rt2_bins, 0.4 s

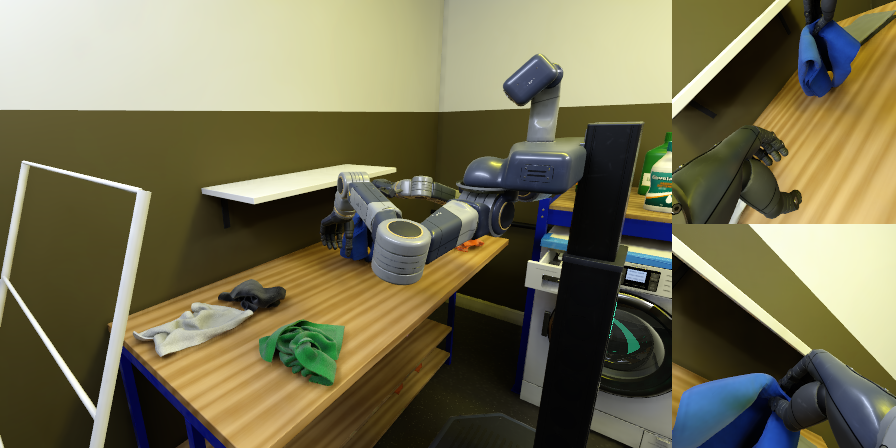R 594 -52 1060, 66 -9 -75, 74 -10 67, 1, tips 23 33 123, 22 53 126, 3 47 125, -11 42 119, -28 49 109. L 455 271 999, 0 -3 -100, -91 42 -1, 50, tips 15 -14 124, 21 -79 125, 4 -79 125, -12 -80 121, -28 -82 109. Base. Camera -182 1013 1354, 64 -72 -28, -75 -66 -3

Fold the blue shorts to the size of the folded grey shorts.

0 97 132 98 128 132 127 255 128 128 128 128 128 128 128 128 128 128 128 128 128 128 128 128 128 128 128 128 128 122 128 128 128 128 128 128 128 128 128 128 128 128 128 128 128 128 128 128
